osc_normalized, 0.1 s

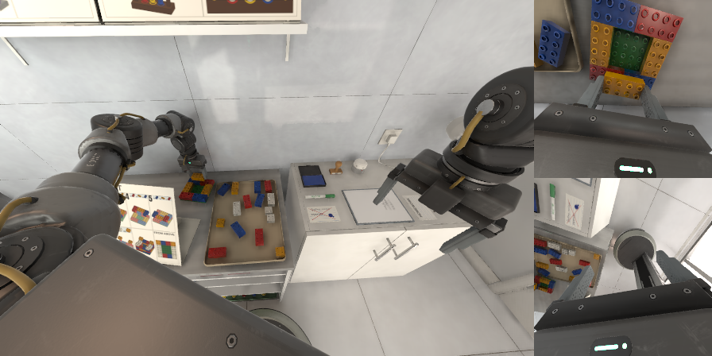R 381 -145 404, 0 0 -100, -51 -86 0, 110. L 550 579 64, 0 0 -100, -26 97 0, 62. Base. Camera 123 32 693, 63 27 -73, 39 -92 0

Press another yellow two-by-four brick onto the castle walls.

[0.000, 0.000, 0.000, 0.000, 0.000, 0.000, -1.00, 0.002, 0.002, -0.003, 0.000, 0.000, 0.000, 0.06, 0.000, 0.000, 0.000]
